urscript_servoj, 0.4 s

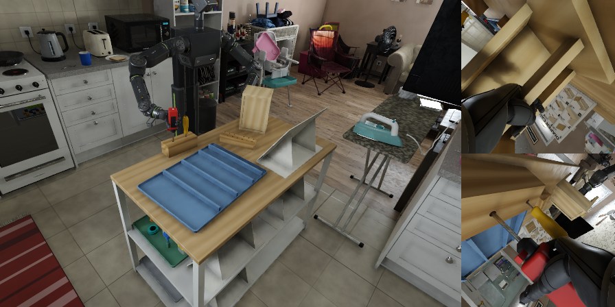R joints 19 80 -49 67 24 44 -39, 537 -569 981, 97 -25 -8, 24 96 -13, 29, tips 11 0 106, 23 46 100, 4 38 100, -12 39 99, -25 49 90. L joints 50 31 -87 92 -43 -48 11, 622 74 934, 94 34 -1, -34 93 12, 0, tips 17 -64 75, 20 -49 101, 5 -30 73, -9 -21 61, -24 -89 85. Torso joints 771. Base. Camera 1511 -1261 1646, -54 62 -57, 72 69 7
servoj([0.3387, 1.4006, -0.8468, 1.1713, 0.4210, 0.7628, -0.6850]) # right
rq_move(162) # right
set_thumb([0.011, 0.000, 0.106]) # right
set_index([0.023, 0.046, 0.100]) # right
set_middle([0.004, 0.038, 0.100]) # right
set_ring([-0.012, 0.039, 0.099]) # right
set_little([-0.025, 0.049, 0.090]) # right
servoj([0.8757, 0.5471, -1.5112, 1.6106, -0.7526, -0.8465, 0.1961]) # left
rq_move(255) # left
set_thumb([0.017, -0.064, 0.075]) # left
set_index([0.020, -0.049, 0.101]) # left
set_middle([0.005, -0.030, 0.073]) # left
set_ring([-0.009, -0.021, 0.061]) # left
set_little([-0.024, -0.089, 0.085]) # left
set_torso([0.771])
set_base([0.000, 0.000, 0.0000])

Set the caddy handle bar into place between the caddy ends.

servoj([0.3404, 1.3672, -0.8494, 1.1381, 0.4052, 0.7721, -0.6921]) # right
rq_move(210) # right
set_thumb([0.010, 0.023, 0.108]) # right
set_index([0.016, 0.032, 0.093]) # right
set_middle([0.005, 0.031, 0.095]) # right
set_ring([-0.009, 0.032, 0.093]) # right
set_little([-0.020, 0.042, 0.087]) # right
servoj([0.8651, 0.5440, -1.5063, 1.6010, -0.7887, -0.8484, 0.2261]) # left
set_thumb([0.024, -0.076, 0.051]) # left
set_index([0.017, -0.036, 0.096]) # left
set_middle([0.005, -0.025, 0.064]) # left
set_ring([-0.010, -0.018, 0.053]) # left
